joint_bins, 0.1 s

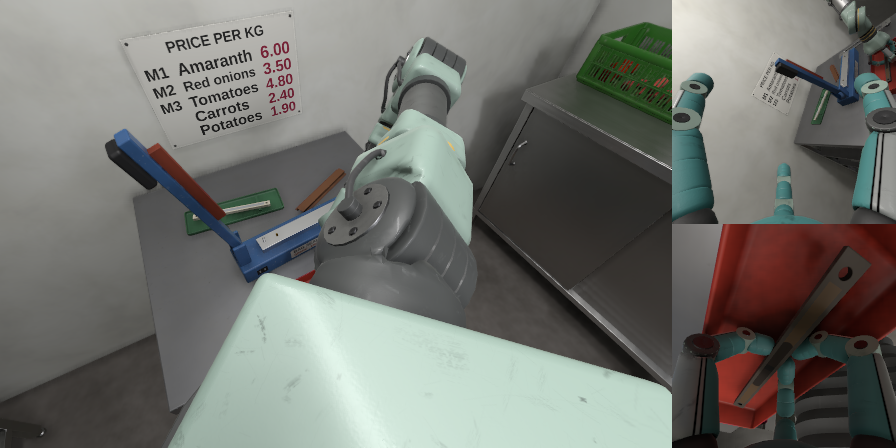R joints 49 90 -117 130 -158 43 95, 156 -399 11, 5 12 -99, -75 66 4, 15, tips 0 -19 132, 12 9 130, -10 9 130. L joints 89 52 -94 106 -16 48 141, 459 45 444, -9 -99 -7, -91 11 -41, 142, tips 0 82 147, 71 -41 147, -71 -41 147. Torso joints 483. Base. Head -73 51. Camera 48 -74 694, 19 -60 -77, -95 -30 0

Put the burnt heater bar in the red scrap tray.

128 128 128 127 129 127 129 1 128 126 130 130 130 129 126 130 130 128 128 128 128 128 128 128 255 128 128 128 128 128 128 128 128 128 128 128 128 128 128 128
